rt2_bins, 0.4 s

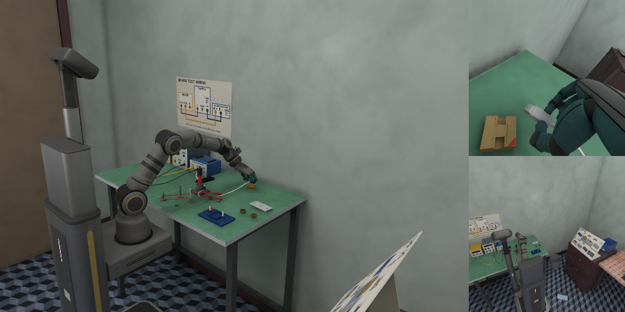R 601 -158 45, 34 0 -94, 0 -100 0, 6, tips 15 26 90, 15 50 92, 6 37 53. Base. Camera -567 -1086 649, 71 63 -30, 67 -74 2

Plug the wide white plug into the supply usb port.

0 128 129 128 129 128 128 255 128 128 128 128 128 128 128 128 128 128 187 128
